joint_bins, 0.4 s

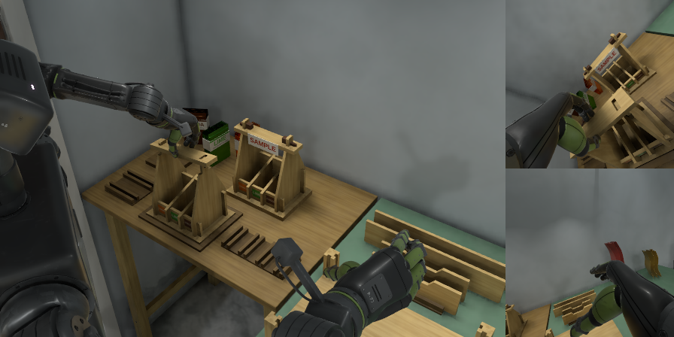R joints 25 58 0 129 -114 53 -117, 474 -208 446, 36 76 -55, 92 -18 35, 96, tips 15 -12 123, 21 106 124, 4 106 125, -13 107 122, -28 104 102. L joints 52 95 -63 126 45 -73 69, 376 474 231, -7 18 -98, -87 -50 -3, 33, tips 15 -22 124, 23 -72 125, 6 -69 125, -10 -43 56, -22 -42 51. Torso joints 469. Base. Camera 135 -672 1027, 28 75 -60, 93 -38 -4

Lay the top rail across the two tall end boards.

128 128 128 128 128 128 128 255 128 128 128 128 128 128 128 128 128 128 128 128 128 128 128 123 122 125 135 105 116 136 48 128 128 128 128 128 128 128 128 128 128 128 128 128 128 128 128 128 128 128
